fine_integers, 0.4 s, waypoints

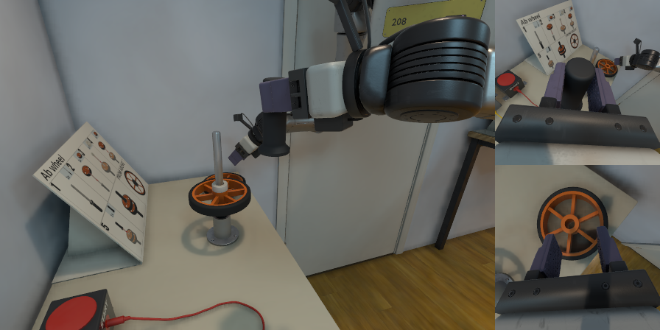R 382 -395 128, 29 -61 -74, -91 -40 -3, 50. L 620 42 417, 16 -97 -19, -99 -16 0, 33. Base. Camera 879 304 475, -56 -72 -40, -79 61 -1
38219,-39455,12803,21921,-14465,8735,4954,62016,4167,41696,14772,-12584,12189,3272,0,0,0

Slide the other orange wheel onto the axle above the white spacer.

35434,-44501,10174,19332,-16482,7762,4954,62009,4160,41703,14769,-12582,12189,0,16,-7,1
